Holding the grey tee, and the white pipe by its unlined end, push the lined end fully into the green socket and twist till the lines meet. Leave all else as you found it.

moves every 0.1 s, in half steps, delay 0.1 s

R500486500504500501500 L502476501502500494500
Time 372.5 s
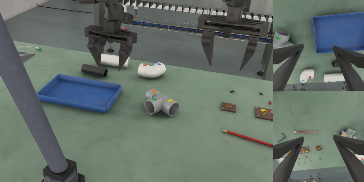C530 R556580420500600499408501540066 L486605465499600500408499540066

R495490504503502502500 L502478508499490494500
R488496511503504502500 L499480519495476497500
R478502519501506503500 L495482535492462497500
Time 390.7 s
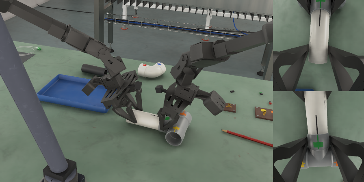C530 R525627426478596515539495592044 L507629434546589493462512408039

R496482507503500502500
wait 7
R496482507505500503522 L504490501502500497527
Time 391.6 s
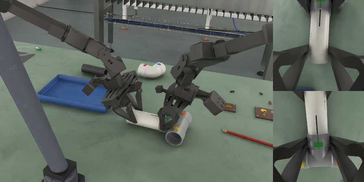C530 R525627426478596515539495592045 L507629434546589493462512408039

hold
hold
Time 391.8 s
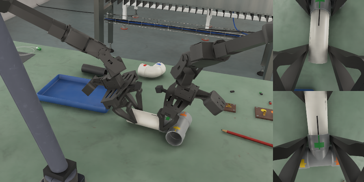C530 R525627426478596515540495592062 L507629434546589493462512408055

L504490498499500497500
hold
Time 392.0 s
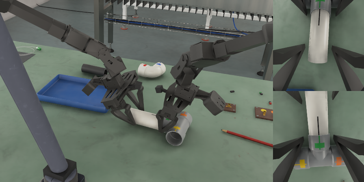C530 R525627426478596515540495592066 L507629434546589493462512408066

hold
hold
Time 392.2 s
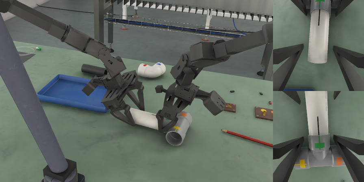C530 R525627426478596515540495592066 L507629434546588493463512408066

hold
R498476506503500502500 L503482499
R500450510506500502500 L498452503502500494500
R504418512511502505500 L489418505503502492500
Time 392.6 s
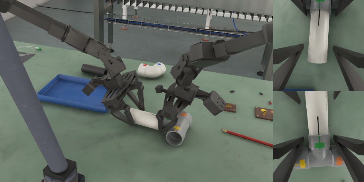C530 R526627426479597513539496592066 L507629434545589493462512408066

R512380511515502506500 L469382510502500489500
R521350505 L453350516
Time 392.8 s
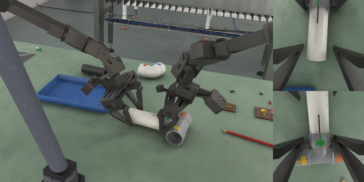C530 R527621426478597515540495592066 L504624434545589493462512408066

R529344496 L442346518
R533352491513500506500 L437358518502500489500
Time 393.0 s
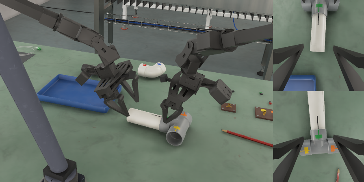C530 R529612425478596516540494592066 L499615436546588493462512408066

R533366491511500505500 L438374516
R530382491 L445390513
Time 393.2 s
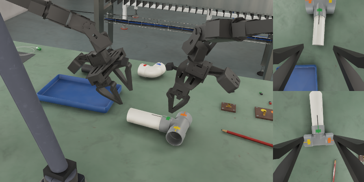C530 R532605423478596516540494592066 L495608437546588493462512408066

R521408495 L462414510
R512432501 L478436507
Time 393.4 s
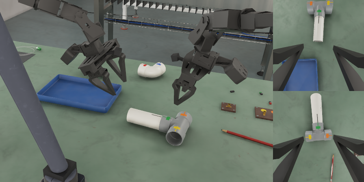C530 R533601422478596516540494592066 L492605438546588493462513408066

hold
hold
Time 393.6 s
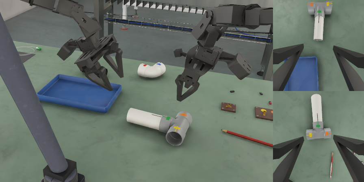C530 R534600422478596516540494592066 L491604438546588493462512408066

hold
hold
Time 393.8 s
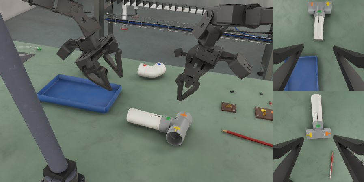C530 R534600422478596516540494592066 L491604438546588493462512408066

hold
hold
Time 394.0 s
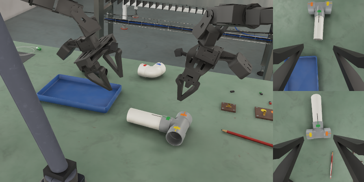C530 R534600422478596516540494592066 L491604438546588493462512408066

hold
hold
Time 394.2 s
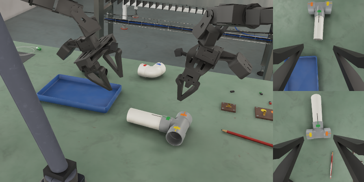C530 R534600422478596516540494592066 L491604438546588493462512408066

hold
hold
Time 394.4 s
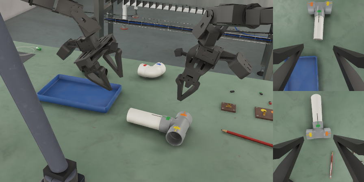C530 R534600422478596516540494592066 L491604438546588493462512408066

done
